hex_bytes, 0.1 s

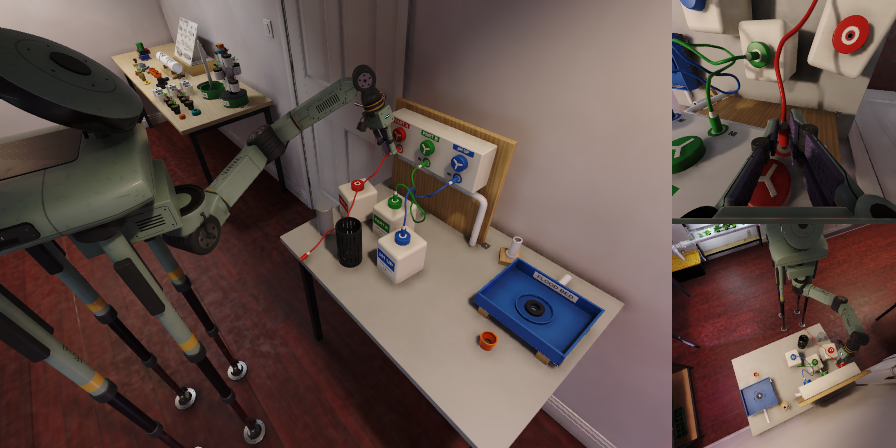R 145 588 1005, 35 93 -11, -58 31 76, 13. Base. Camera 864, -4 67 74, 100 7 0

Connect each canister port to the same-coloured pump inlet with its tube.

7DD7FF8088057F7802FFD800800800
